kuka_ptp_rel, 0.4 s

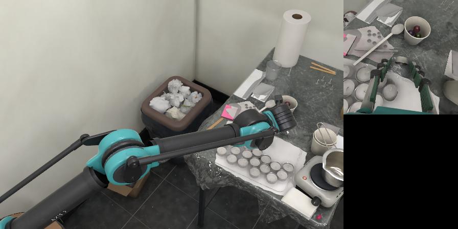R joints 30 64 104 28 66 -53, 1123 -432 30, 56 18 -81, 29 -96 0, 55. Camera 292 -620 993, 51 42 -75, 60 -80 -4

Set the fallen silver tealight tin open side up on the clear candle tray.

GRIP(30.6)
